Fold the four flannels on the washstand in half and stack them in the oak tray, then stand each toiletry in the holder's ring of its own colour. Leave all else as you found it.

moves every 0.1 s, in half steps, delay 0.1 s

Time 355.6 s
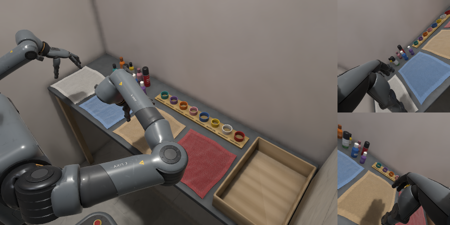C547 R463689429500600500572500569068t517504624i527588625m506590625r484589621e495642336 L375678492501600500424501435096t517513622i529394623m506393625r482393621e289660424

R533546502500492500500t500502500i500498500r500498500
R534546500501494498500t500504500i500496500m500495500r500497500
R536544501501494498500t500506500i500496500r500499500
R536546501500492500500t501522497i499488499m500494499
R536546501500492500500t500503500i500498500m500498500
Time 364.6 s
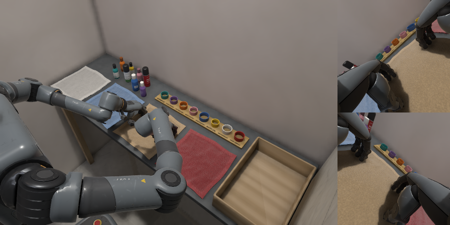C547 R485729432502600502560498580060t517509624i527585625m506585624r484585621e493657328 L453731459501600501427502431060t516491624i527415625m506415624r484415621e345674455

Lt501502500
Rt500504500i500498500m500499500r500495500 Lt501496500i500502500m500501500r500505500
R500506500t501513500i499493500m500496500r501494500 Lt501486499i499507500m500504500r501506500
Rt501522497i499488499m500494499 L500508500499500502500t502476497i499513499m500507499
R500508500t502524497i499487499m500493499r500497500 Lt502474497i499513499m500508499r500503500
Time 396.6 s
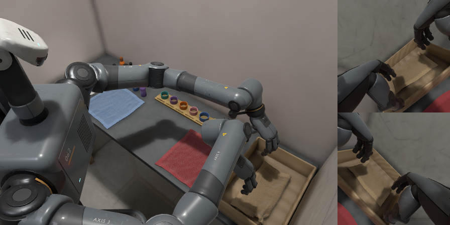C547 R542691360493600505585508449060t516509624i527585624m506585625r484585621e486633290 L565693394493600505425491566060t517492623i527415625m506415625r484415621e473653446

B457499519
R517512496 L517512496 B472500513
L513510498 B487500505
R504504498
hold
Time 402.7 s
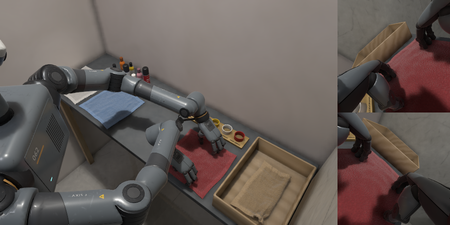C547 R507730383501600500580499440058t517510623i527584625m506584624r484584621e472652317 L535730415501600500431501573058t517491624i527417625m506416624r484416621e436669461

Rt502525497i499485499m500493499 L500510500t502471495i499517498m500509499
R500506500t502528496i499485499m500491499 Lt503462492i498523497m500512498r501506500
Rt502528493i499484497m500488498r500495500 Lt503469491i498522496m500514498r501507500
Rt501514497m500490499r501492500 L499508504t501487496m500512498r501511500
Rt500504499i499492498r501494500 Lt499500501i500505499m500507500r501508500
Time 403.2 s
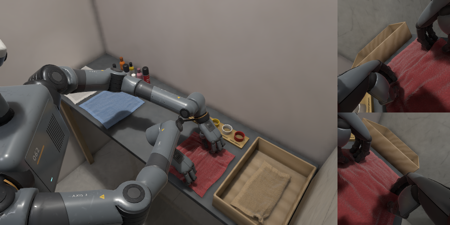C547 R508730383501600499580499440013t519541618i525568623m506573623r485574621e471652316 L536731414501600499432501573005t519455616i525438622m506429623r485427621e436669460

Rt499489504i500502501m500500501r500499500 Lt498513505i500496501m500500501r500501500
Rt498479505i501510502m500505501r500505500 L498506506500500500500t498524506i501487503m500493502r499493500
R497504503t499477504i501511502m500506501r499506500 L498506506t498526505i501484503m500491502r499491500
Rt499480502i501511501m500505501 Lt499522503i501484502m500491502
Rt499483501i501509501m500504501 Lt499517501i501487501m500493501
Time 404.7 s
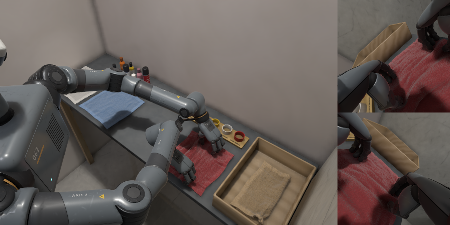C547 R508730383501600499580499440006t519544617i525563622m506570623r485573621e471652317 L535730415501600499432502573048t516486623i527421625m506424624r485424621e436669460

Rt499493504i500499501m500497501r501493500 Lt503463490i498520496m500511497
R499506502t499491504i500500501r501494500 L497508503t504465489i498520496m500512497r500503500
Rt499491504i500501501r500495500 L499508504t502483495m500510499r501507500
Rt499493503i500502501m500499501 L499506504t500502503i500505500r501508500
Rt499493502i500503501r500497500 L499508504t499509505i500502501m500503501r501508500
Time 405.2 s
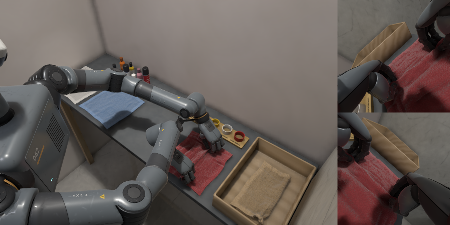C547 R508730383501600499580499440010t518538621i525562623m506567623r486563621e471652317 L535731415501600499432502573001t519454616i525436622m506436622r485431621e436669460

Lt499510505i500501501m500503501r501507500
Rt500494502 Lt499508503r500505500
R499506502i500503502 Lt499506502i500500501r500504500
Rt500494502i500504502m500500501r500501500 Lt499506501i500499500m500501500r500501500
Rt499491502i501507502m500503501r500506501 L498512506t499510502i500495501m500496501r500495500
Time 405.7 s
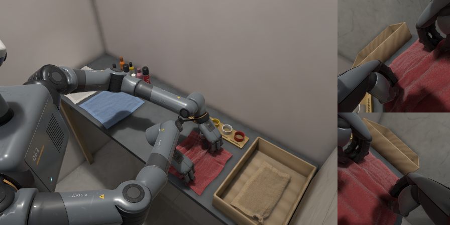C547 R508730383501600499580499440013t518535622i525562624m506567624r486561621e471652317 L535730415502600499432502573009t518463621i525437624m506437624r486440621e436669460

Rt499487501i501510501m500505500r499511500 Lt499515502i501491501m500491501r499490500
Rt499487501i501511501m500506500r499511500 Lt499515502i501490501m500490501r499487500
Rt500487501i501511501m500506501 Lt499516502i501489501m500489501
R503506500t500488501i501510501m500505501 L500510503t499515502i501490501m500490501
R504506498t500488501i501510501m500505501 L502510501t499515502i501491501
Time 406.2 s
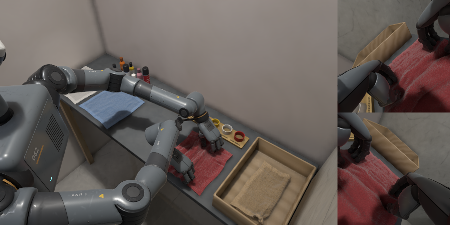C547 R507730384501600500580499440030t517524623i526570624m506572624r485574621e471652317 L535730415502600499432502573030t517474623i526428624m506428624r485427621e436669461

Rt500489501i501509501 Lt499514501m500494500
Ri501508501 Lt499513500i500495500
R501508498i501506500 Lt499513500
R500506500t500502500i500499500m500500501r500496500 Lt499503501i500499500r500503500
Rt501516497i499491498m500496499r500495500 Lt501486498i499508499m500503500
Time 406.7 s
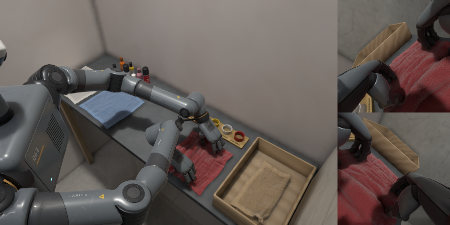C547 R507730383501600500580499440038t517520623i526575625m506574624r485574621e472652317 L535730415501600499432502573040t517480623i526424624m506423624r485426621e436669460

Rt502530492i499483497m500492498 Lt502471492i499516497m500508499
R501508498t503537487i498479495m500489497 L499510504t504458483i498525493m500513497
Rt503529488i499482495m500488497r500497500 Lt504465485i498521494m500513497r500503500
R499504502t501511496i499489497r501494500 Lt502484493m500511497r500505500
Rt501504499i499492498m500494499 L497506503t501493498i499510498m500506500r501506500
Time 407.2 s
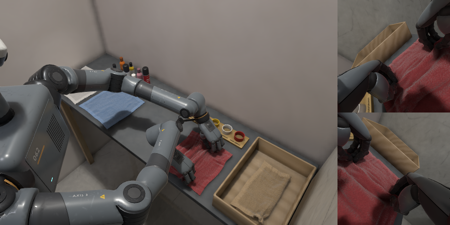C547 R508730383501600499580499440001t518546617i525562622m506565622r486568621e471652317 L535731415501600499432501573000t518451616i525438622m506435622r485430621e436669460

R499506502t500498502i500495499m500497500r500495500 L499508502t501498501i499508499m500502501r501506500
Rt499494503i500497500m500498501r500496500 L500510503t500504503i500505500m500500502r500505500
Rt499492504i500498501 Lt500507504i500503500r500505500
Rt499493503 Lt500507503i500502500m500499501r500503500
R499508502t499491502i500502500m500501500r500503500 Lt499512504i500499500m500497501r500499500
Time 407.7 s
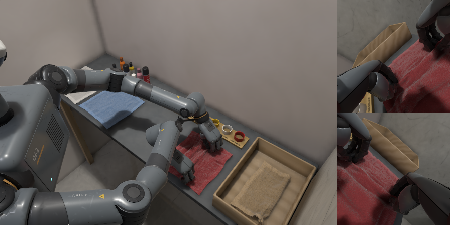C547 R508730383502600499580498440006t518541621i525562624m506564624r486561621e471652317 L535730415502600499432502573001t518455619i525439624m506438623r486439621e436669460

Rt499488503i500505501m500503501r499506500 Lt499515504i500495501m500495502r499494500
Rt499488502i501506501r499507500 L499510504t499515503i501494501r499493500
R499506502t499488502i501506501m500504501 Lt499514502i501493501m500495501
Rt499488502i501506501 Lt499513502i501493502m500495502r500498500
Rt500489502i501506501m500503501 Lt499512502m500494502
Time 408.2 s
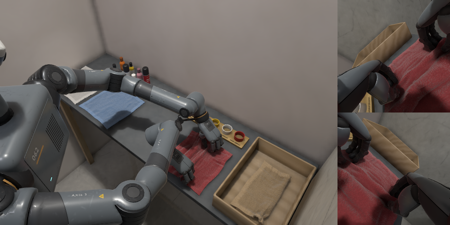C547 R507730383501600499580499440018t517531623i525565624m506566624r486568621e471652317 L535730415502600499432502573017t517469622i525436624m506435623r486432621e436669460

Rt500489501 Lt499512502i501494502
Rt500499500i500501500m500501500r500495500 Lt500501500i500498500m500499500r500504500
Rt501508498i500496499m500498499r501494500 L499510502t500492498i500503499m500502499r501507500
Rt501519495i499491498m500496499 Lt501486497i500506498m500503499
Rt503529490i499485496m500492498 Lt502480494i499510497m500505498
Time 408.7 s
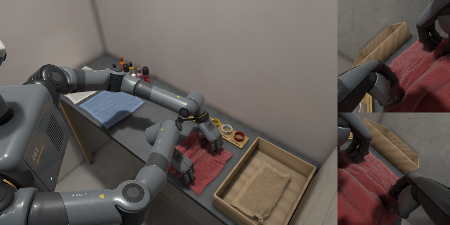C547 R507730383501600500580499440020t517529623i525566624m506567624r486563621e472652317 L535730415501600499432502573020t517471623i525434624m506434624r486437621e436669461

Rt505534484i498480493m500490497 Lt503473489i499516495m500508498
Rt504524488i499482493m500491497r500498500 Lt504473487i499518494m500509497
Rt504524487i498481493m500490497r500498500 L499508504t503477487i499518493m500509497r500501500
Rt504523488r500497500 Lt504477487i498519493m500508498r500502500
Rt503520490i499482494r500497500 L499510504t503480489i499518493m500507498r500503500
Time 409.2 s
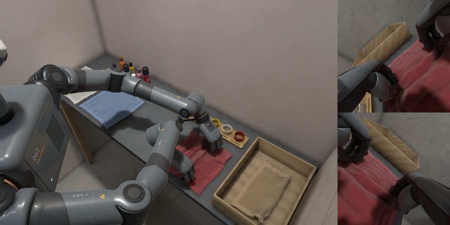C547 R508730383502600499580498440000t518546619i525561624m506563624r486560621e471652317 L535731415501600499432502573000t518454619i525439623m506441622r486440621e436670460

Rt502515493i499484495m500491498r500497500 Lt503484493i499516495m500506499r500503500
Rt502516492i499484494m500490497 Lt503483492i499517494m500506498r500503500
Rt502516492i499484494r500498500 Lt503484492i499516494
Rt504526486i498478491m500487495 Lt504476486i498521491m500509496r500502500
Rt504528484i498477490
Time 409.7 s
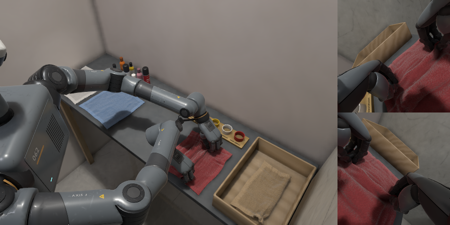C547 R508730383502600499580498440000t518546620i525561624m506563625r487556621e471652317 L536730415502600499432502573000t517454619i525440624m506442623r487444621e436669460

Rm500486495r500499500 L499510504t504473484i498523490m500509496
Rt505528483i498476489m500486494r500499500 Lt505473484m500509496
Rt505529483m500485494 Lm500510496
Rr500499500 Lt505472484i498524490r500501500
hold
Rr500499500 Lt505472483r500502500
Lt505471482i498525489m500511495
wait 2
R499504502 L499508504m500511495r500501499
R499498502 L497504503503500503500
R500492503i498475489 L497498503
R500486503500500503500t505529482 L497492503m500512495
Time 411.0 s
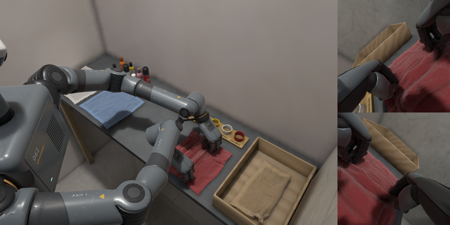C547 R508729383501600499580499440000t518546620i525561624m506562625r487555621e472651316 L535730415501600499432501573000t517454620i525440625m506443624r487447621e436669461

R502480501 L497482503502500501500
R502476501502500501500r500499500 L498476499503500503500t506470482i498525489
R502472501 L500472497r500501500
R501470498t505530482 L501470498i498525488
R501466498m500485494 L501468498499502502500t506469481i498526488m500512494
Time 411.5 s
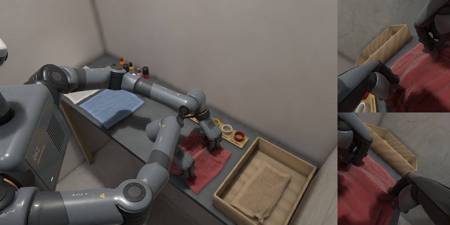C547 R508723384500600500580500440000t518545620i525561625m506562625r487554621e473648315 L535725415499600501431499573000t517454620i525441625m506444624r487448620e436667462

R501466498 L501466498
R501466498i498475489 L500464500
R502466501m500485493 L500466500t506468481r500501500
R502466501 L498466499
R500466500i498475488r500499500 L500466500
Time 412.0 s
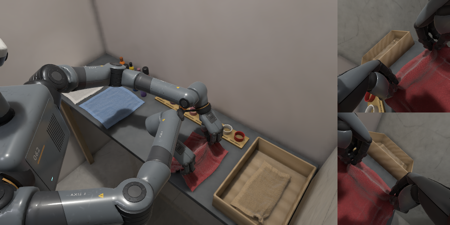C547 R508714384500600500580500440000t518545620i525560625m506562625r487554621e474643314 L535716415499600501432499573000t517454621i525441625m506444624r487449620e437664464

R500466500t505531481m500485493 L500466500t506468480
R500466500 L500466500m500513494
R501468498 L500466500
R500466500 L501464498i498527487
R500466500e502488494 L501466498
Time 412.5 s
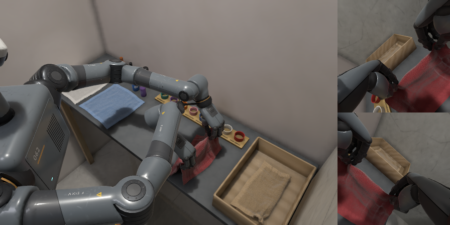C547 R508705384500600500580500440000t518545620i525560625m506562625r487553621e475638312 L535706415499600501432499573000t517454621i525441625m506444624r487449620e438660465

R501466498e501494496 L500466500
R501466498e502484494 L500466500
R501466498e503472500 L501466498
R500466500e503462500 L500466497
R500466500 L500464500
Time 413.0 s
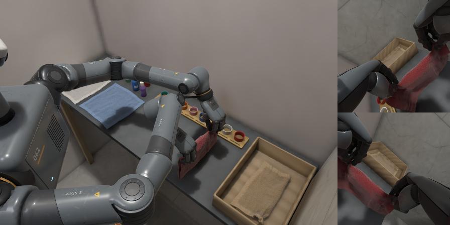C547 R508695384500600500580500440000t518545620i525560625m506562625r487553621e476632312 L535697415499600501432499573000t517454621i525441625m506444624r487449620e439657466

R500466500 L500466500
R501466498 L500466500
R501466498e500472500 L500466500
R500466500e499462502 L501466498e505482504
R502466501e499466504 L501466498
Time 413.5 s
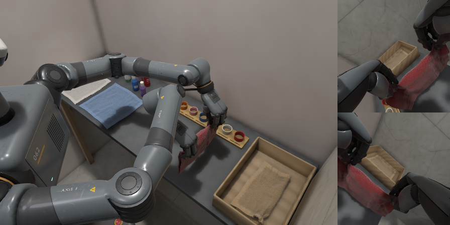C547 R508685383500600500580500440000t518545620i525560625m506562625r487553621e476625311 L535687414499600500432499573000t517454621i525441625m506444624r487449620e440653467

R501468498e499470502 L500466500
R500474497e497470500 L498474499
R501476498e497474503 L501474498
R503478500e497480500 L502478501
R500482500 L500482500
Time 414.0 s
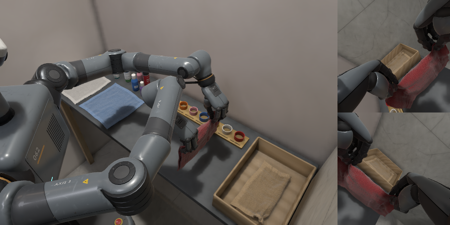C547 R509678383500600500580500440000t518545620i525560625m506562625r487553621e475617311 L536680414499600501432499573000t517454621i525441625m506444624r487449620e441650467

R500486500 L500486500
R500490500 L501488498
R500494500
hold
hold
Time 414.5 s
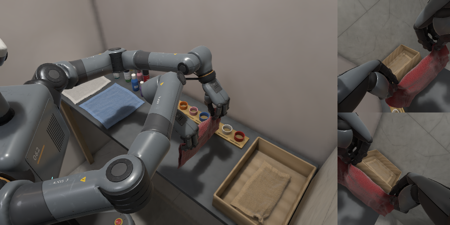C547 R509675383500600500580501440000t518545620i525560625m506562625r487553621e475616311 L536677414499600501432499573000t517454621i525441625m506444624r487449620e442649467

hold
R498500499
hold
hold
hold
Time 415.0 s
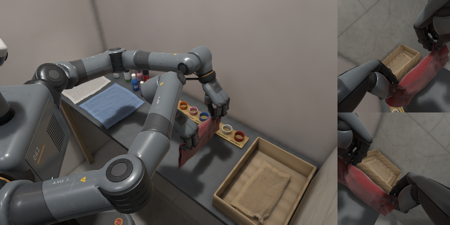C547 R509675383500600500580500440000t518545620i525560625m506562625r487553621e475616311 L536677414499600501432499573000t517454621i525441625m506444624r487449620e442649467

hold
hold
hold
hold
hold
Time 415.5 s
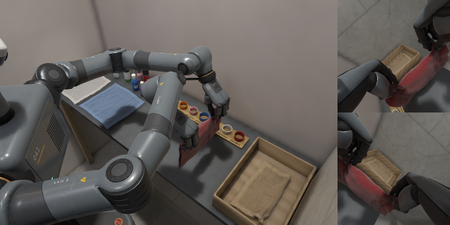C547 R509675383500600500580500440000t518545620i525560625m506562625r487553621e475616311 L536677414499600501432499573000t517454621i525441625m506444624r487449620e442649467

hold
hold
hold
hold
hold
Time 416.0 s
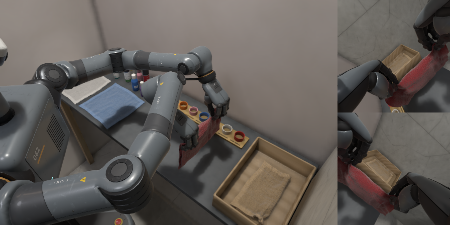C547 R509675383500600500580501440000t518545620i525560625m506562625r487553621e475616311 L536677414499600501432499573000t517454621i525441625m506444624r487449620e442649467

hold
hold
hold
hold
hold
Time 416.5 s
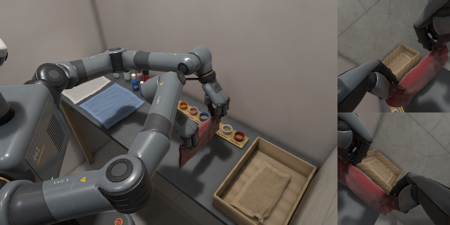C547 R509675383500600500580500440000t518545620i525560625m506562625r487553621e475616311 L536677414499600501432499573000t517454621i525441625m506444624r487449620e442649467

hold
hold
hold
B508500496
B520500490
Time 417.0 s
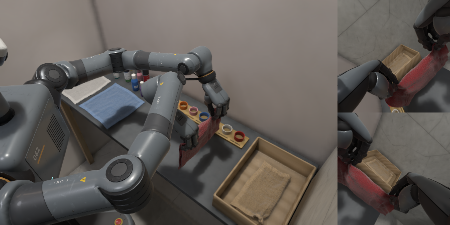C547 R509675383500600500580500440000t518545620i525560625m506562625r487553621e476616311 L536677414499600501432499573000t517454621i525441625m506444624r487449620e443649467

B534499483
R513506498500500503500 L511508499 B545499476
L511506496 B552499474
B555498474
Lr500501500 B554498474
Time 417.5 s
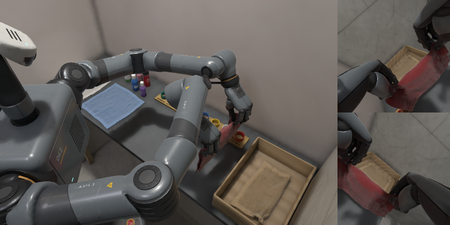C547 R533676375499600500576501435000t518545620i525560625m506562625r487553621e496616304 L562677404499600501437499578000t517454621i525442625m506444624r487449620e476649462

B548499478
B539499485
L495498503 B526499489
B512500494
R490496502
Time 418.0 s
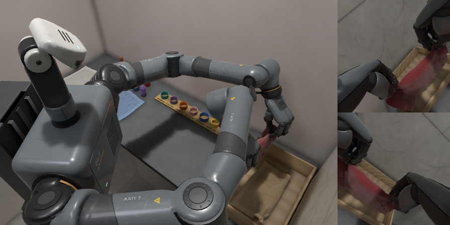C547 R555676364498600501571501429000t517545620i525560625m506562625r487553621e511616297 L586678391498600501443498582000t517454621i524442625m506444624r487450620e500649456

L489492501500500497500
hold
R503500500
hold
hold
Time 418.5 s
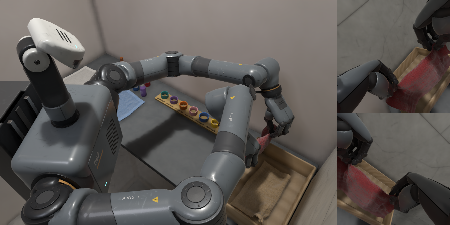C547 R554676365499600500571501430000t517545620i525560625m506562625r487553621e511616298 L585677392499600501443499582000t517454621i524442625m506444624r487450620e499649457

hold
hold
hold
hold
hold
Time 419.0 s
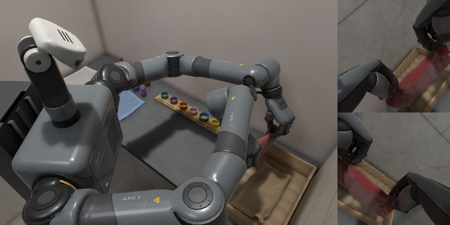C547 R554675365499600500571501430000t517545620i525560625m506562625r487553621e511616298 L585677392499600501443499582000t517454621i524442625m506444624r487450620e499649457

hold
hold
hold
hold
hold
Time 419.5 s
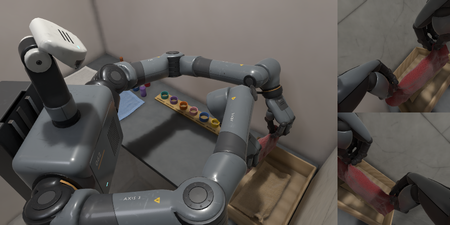C547 R554675365499600500571501430000t517545620i525560625m506562625r487553621e511616298 L585677391499600501443499582000t517454621i524442625m506444624r487450620e499649457

hold
hold
hold
R498500499 L497500500
R498502496500498500500 L497502500500498500500
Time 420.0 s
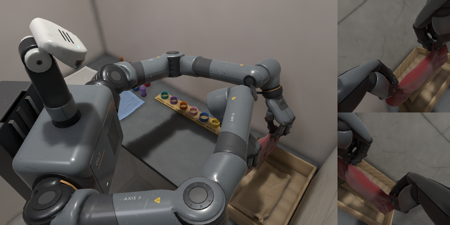C547 R554675365499600500571501430000t517545620i525560625m506562625r487553621e511616298 L585677391499600501443499582000t517454621i524442625m506444624r487450620e499649457

R500504494500496500500 L496504499500496500500
R500506494502494501500 L493506499502494501500
R498508493502494501500 L493506499502494501500
R497508492502494501500 L493508499500494500500
R497510492502494501500 L490510499500494500500
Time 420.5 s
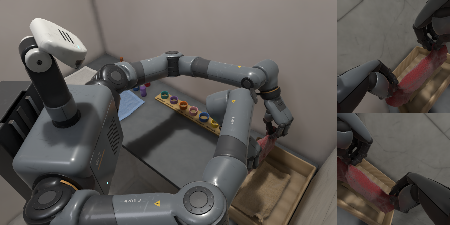C547 R554677363498600501574502433000t517545620i525560625m506562625r487553621e511617295 L583679391499600501439498579000t517454621i524442625m506444624r487450620e497650458

R495512493502494501500 L490510499502494501500
R497514492502494501500 L490512499503494503500
R497516492502494501500 L490514499503494503500
R495518493503494503500 L490516499503494503500
R497520495503494503500 L490518499503494503500
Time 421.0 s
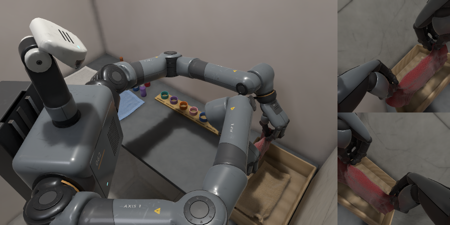C547 R553681361497600502578504437000t517545620i525560625m506562625r487553621e510618291 L581682391497600503435496576000t516454621i524442625m506444624r487450620e496651459

R495522496503496503500 L492522501503496503500
R496522499505498504500 L493522502503498503500
R494524500505498504500 L492524503505498504500
R494526500503498505500 L492526503503498505500
R494526500505498507500 L493528502503498505500
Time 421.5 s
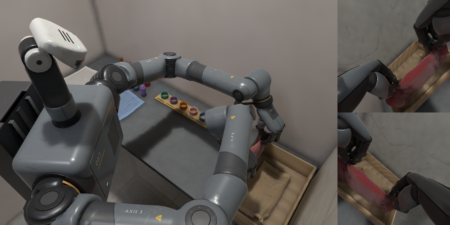C547 R551687361494600506579508440000t517545620i525560625m506562625r487553621e511622289 L579688392494600506433491573000t516454621i524442625m506444624r487450620e495653459

R496526502506498505500 L495528503505498504500
R497526500505498504500 L496526502505498504500
R497526500505500504500 L500524500505500504500
R503526497 L504524495505500504500
R506524492502500504500 L508524494503500505500
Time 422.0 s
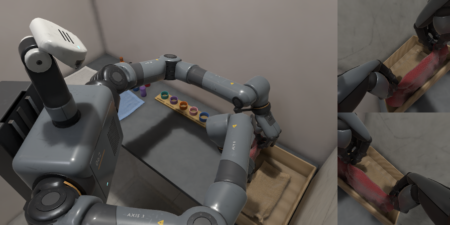C547 R551694361489599510579515441000t517545620i525560625m506561625r487553621e511626288 L578695393489599510432486572000t516454621i524442625m506444624r487450620e496655458

R512522489502500504500 L512522489
R514522486503500503500 L513522488502500501500
R514522486 L514520486
R513518488 L513518488
R513518488 L513518488
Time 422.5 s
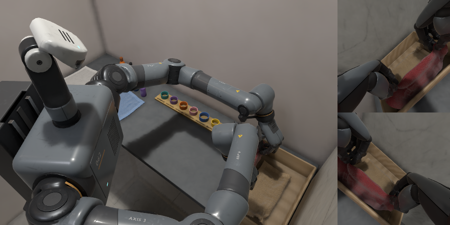C547 R554701358487598511579517441000t517545620i525560625m506561625r487553621e510629286 L581701390487599511432483572000t516454621i524442625m506444624r487450620e499657453

R514518486 L516518487
R516516485 L517516486
R517514483 L517514483
R519514484 L517514483
R519514484 L517514483
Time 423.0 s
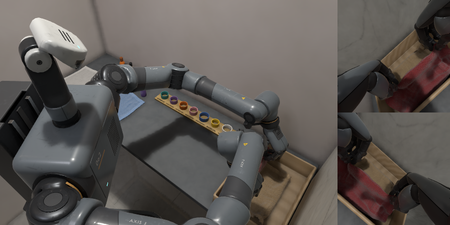C547 R559705354487598511579517441000t517545620i525560625m506561625r487553621e510631284 L586706386487599511433483572000t516454621i524442625m506444624r487450620e502658447

R517516486 L517516486
R517516483 L519514484
R517516483 L519514484
R517514486 L516516485
R517514486 L516516485
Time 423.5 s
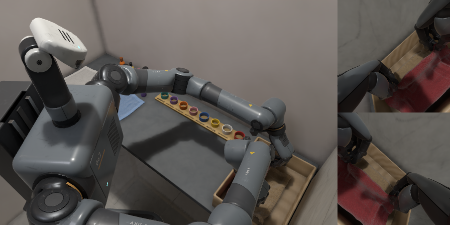C547 R564709350487598512579517441000t517545620i525560625m506561625r487553621e510633283 L591710382487599511432483572000t516454621i524442625m506444624r487450620e506660441

R514516486 L516516485
R514518486 L516516487
R516518485 L516516487
R516516485 L516516485
R516516485 L516516485
